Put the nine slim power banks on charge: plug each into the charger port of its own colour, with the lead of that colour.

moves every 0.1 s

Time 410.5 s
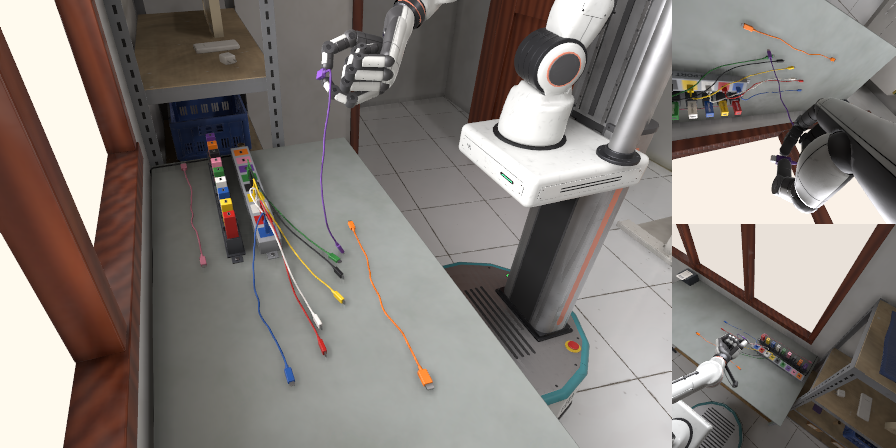C537 R494575463403510479522572434000t523552653i527582660m509564589r486561580l469560572e641494507

R492507524t504511496i502484489
R492507524500501501500
R492506524
R492507524500501501500
R492506522499501502500
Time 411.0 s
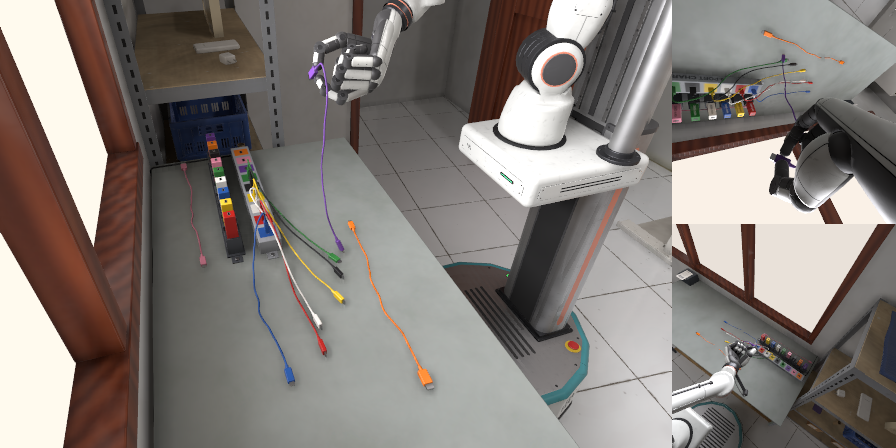C537 R490578476403508479521572433001t526550655i527580658m509564589r486561580l469560572e635493503

R492507521499502502500
R493506520
R494505518500501502500
R495505515500501502500
R496504512
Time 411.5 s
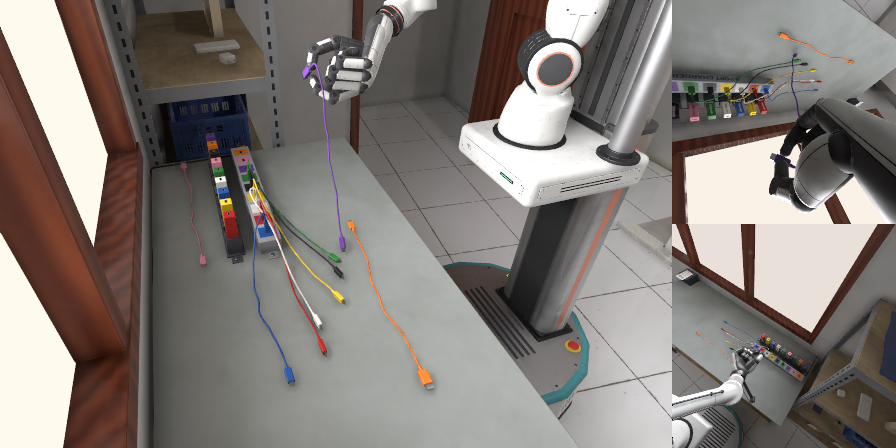C537 R486582485402505480517571432001t526549655i527580657m509564589r486561580l469560572e628492503

R496503510500502501500t501515493i502486493
R497502508
R498502506
R499500504
hold
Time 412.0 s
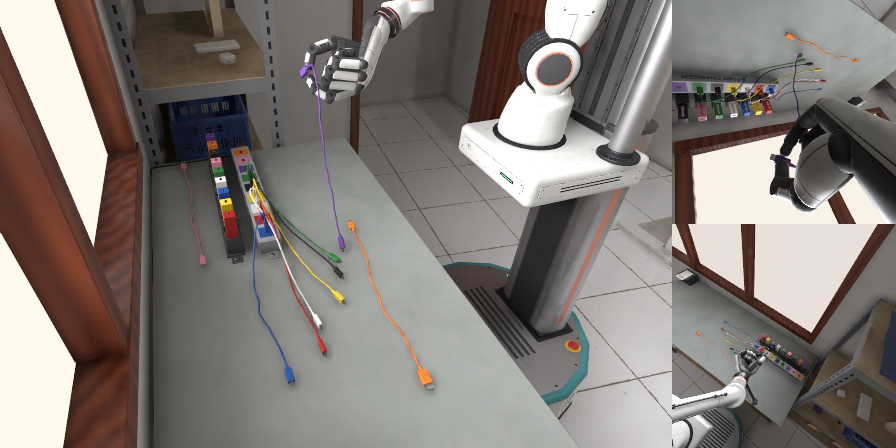C537 R485582489402504481516572432001t525550655i527580658m509564589r486561580l469560572e625492503

hold
hold
hold
hold
R501500500
hold
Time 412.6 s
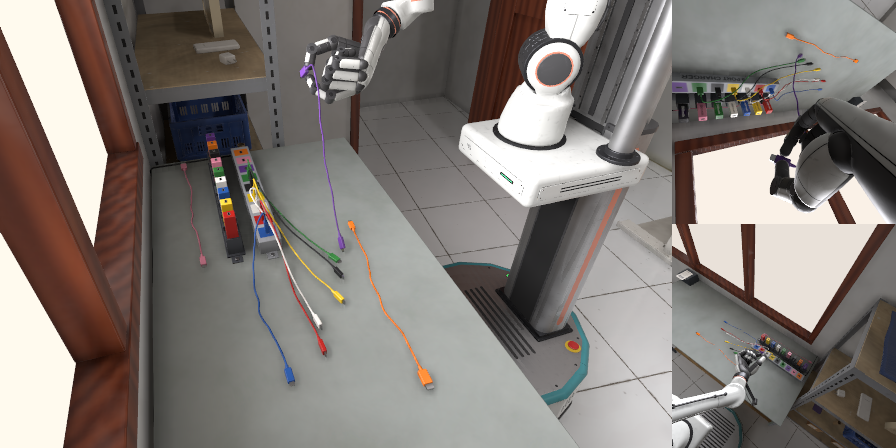C537 R485583489402504482516572432001t525550655i527580658m509564589r486561580l469560572e625492503

hold
hold
R499500500
R498501501500501500500
R497502502500502500500
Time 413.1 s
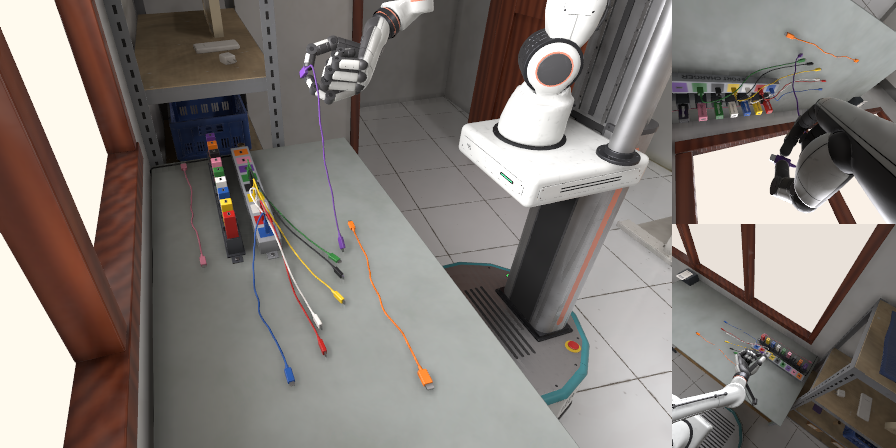C537 R485583489402504482516572432001t525550655i527580658m509564589r486561580l469560572e625492503

R496503503500503500500
R494504504499505500500
R492506504499506499500
R490508506499506499500
R488510507499506499500
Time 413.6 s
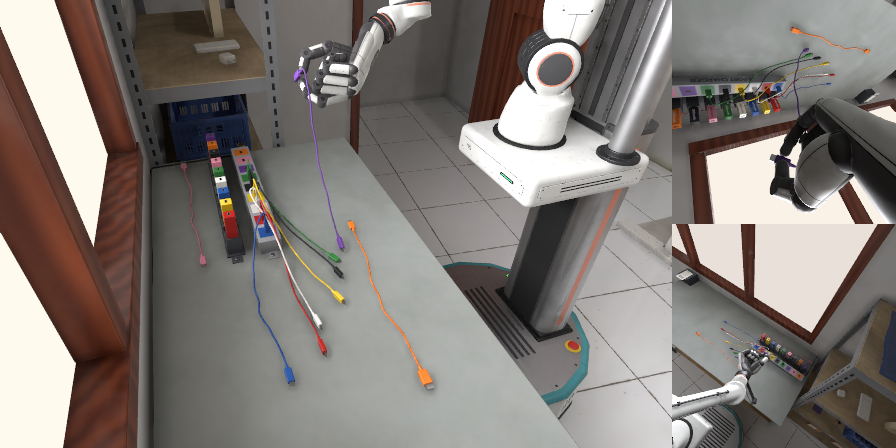C537 R480586491401505491510571430001t525550655i527580658m509564589r486561580l469560572e621492504

R486514509499506499500
R484517510498507499500
R482519512498506499500
R482522513497506498500
R481524514496505498500
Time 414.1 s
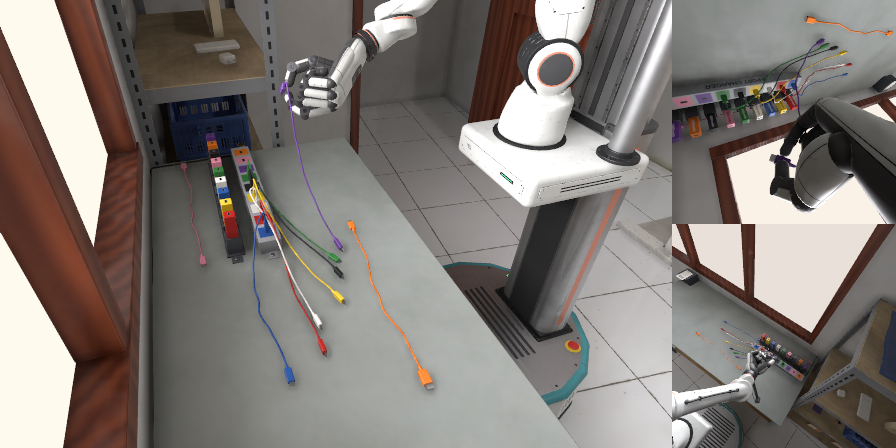C537 R471596497400507502504568427001t525550655i527580658m509564589r486561580l469560572e607493506

R481526514495504498500
R481529514493503497500
R481530513492502496500
R482529513490502496500
R483529512489501496500
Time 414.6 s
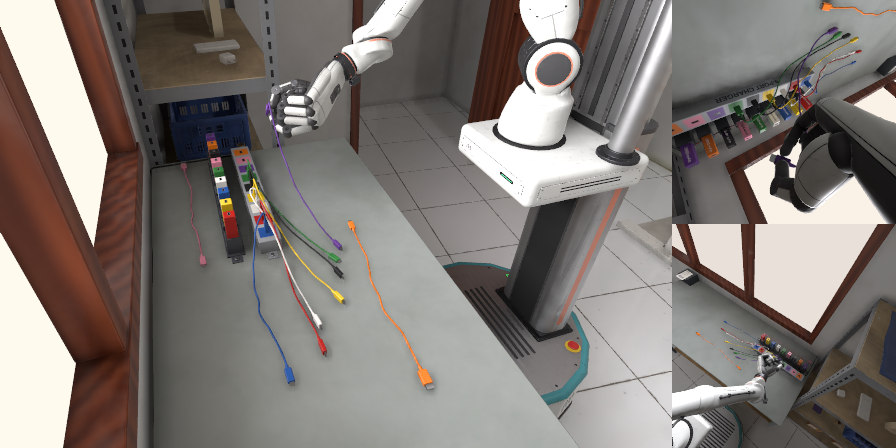C537 R460612505401514506503557418001t525550655i527580658m509564589r486561580l469560572e585499511

R484529512488500495500
R484529511487500494500
R484528510487499493500
R484527509486498493500
R485525509486497492500
